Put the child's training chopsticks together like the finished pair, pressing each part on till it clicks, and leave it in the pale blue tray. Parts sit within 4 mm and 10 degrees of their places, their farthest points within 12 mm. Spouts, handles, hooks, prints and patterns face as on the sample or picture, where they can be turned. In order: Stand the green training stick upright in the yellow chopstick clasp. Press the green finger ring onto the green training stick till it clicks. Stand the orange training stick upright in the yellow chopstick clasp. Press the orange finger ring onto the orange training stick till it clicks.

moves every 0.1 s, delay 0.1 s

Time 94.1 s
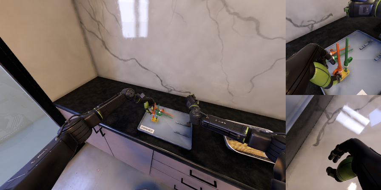C539 R599620382581516557442501581018t515531624i523563625m507563625r490540566l479539559e618584278 L518627362538588470435503424017t515476624i515431625m507457572r490460564l478461559e436586299

L472492518
L471498520r500500501
L474504518
L481505514
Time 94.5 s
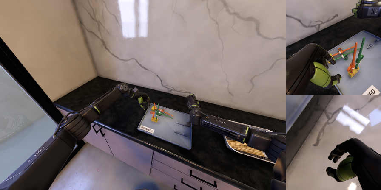C539 R599620382581516557442501581018t515531624i523563625m507563625r490540566l479539559e618584278 L507624370538587470435503424017t515476624i515431625m506457574r490460566l478461560e436583301

L487505509
L493503504
hold
hold
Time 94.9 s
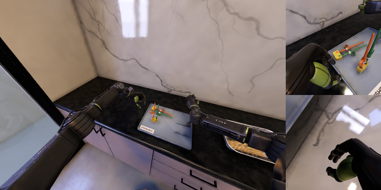C539 R599620382581516557442501582018t515531624i523563625m507563625r490540566l479539559e618584277 L501626375538587470435503424017t515476624i515431625m506457574r490460566l478461560e440581302

hold
hold
hold
hold
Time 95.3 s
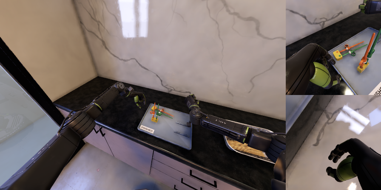C539 R599620382581516557442501582018t515531624i523563625m507563625r490540566l479539559e618584277 L501626375538588470435503424017t515476624i515431625m506457574r490460566l478461560e440581302

hold
hold
hold
hold
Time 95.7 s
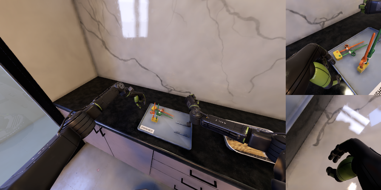C539 R599620382581516557442501582018t515531624i523563625m507563625r490540566l479539559e618584277 L501626375538588470435503424017t515476624i515431625m506457574r490460566l478461560e440581302

done
